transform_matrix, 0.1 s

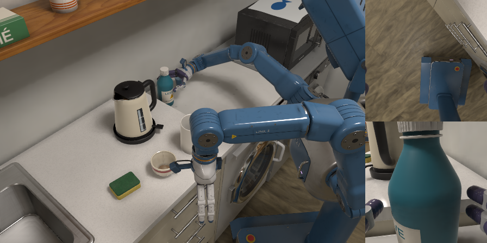R 619 -554 105, 76 64 -10, 64 -76 0, 94, tips 0 -58 145, 12 53 146, -12 53 146. L 547 225 299, 0 0 -100, 0 -100 0, 126, tips 0 75 145, 12 -74 147, -12 -74 147. Camera 633 733 1015, -5 -74 -67, -100 7 -1
right matrix: 0.080 0.645 0.760 0.619 0.064 -0.764 0.642 -0.554 0.995 -0.003 -0.102 0.105; gripper: 0.094; thumb: 0.000 -0.058 0.145; index: 0.012 0.053 0.146; middle: -0.012 0.053 0.146
left matrix: 1.000 0.000 -0.002 0.547 0.000 -1.000 0.000 0.225 -0.002 0.000 -1.000 0.299; gripper: 0.126; thumb: 0.000 0.075 0.145; index: 0.012 -0.074 0.147; middle: -0.012 -0.074 0.147

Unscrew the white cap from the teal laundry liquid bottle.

right matrix: 0.080 0.643 0.762 0.627 0.063 -0.766 0.640 -0.547 0.995 -0.003 -0.102 0.104; gripper: 0.085; thumb: 0.000 -0.054 0.145; index: 0.012 0.047 0.146; middle: -0.012 0.047 0.146
left matrix: 1.000 0.000 -0.001 0.547 0.000 -1.000 0.000 0.225 -0.001 0.000 -1.000 0.299
